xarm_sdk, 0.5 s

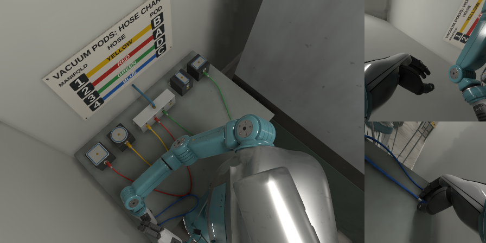R 381 35 15, 2 2 -100, -56 83 1, 16, tips 15 31 124, 24 62 126, 6 61 125. L 373 55 270, 89 -25 -39, -31 32 -89, 25, tips 15 -26 124, 24 -67 126, 6 -67 125. Base. Camera 251 -6 1181, 1 -35 -94, -100 -4 1
right.set_servo_cartesian([380.6, 35.2, 15.3, 179.7, 2.0, -145.8])
right.set_gripper_position(139)
right.move_thumb(15.1, 31.2, 124.3)
right.move_index(24.1, 62.4, 126.0)
right.move_middle(6.4, 61.3, 125.4)
left.set_servo_cartesian([373.3, 55.0, 270.0, -113.7, 12.2, -110.9])
left.set_gripper_position(225)
left.move_thumb(15.2, -26.4, 124.4)
left.move_index(24.0, -66.8, 125.7)
left.move_middle(6.2, -67.0, 125.2)
base.move(0.0, 0.0, 0.0)

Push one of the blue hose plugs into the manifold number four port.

right.set_servo_cartesian([381.5, 32.6, 12.0, 180.1, 2.0, -145.9])
right.set_gripper_position(0)
right.move_thumb(15.3, 36.3, 123.6)
right.move_index(23.5, 55.2, 124.8)
right.move_middle(6.6, 55.6, 125.0)
left.set_servo_cartesian([373.7, 54.7, 269.9, -113.7, 12.2, -110.9])
left.move_thumb(15.1, -26.5, 124.4)
left.move_index(23.6, -66.9, 125.9)
left.move_middle(6.1, -67.7, 125.5)
base.move(0.0, -0.1, 0.0)
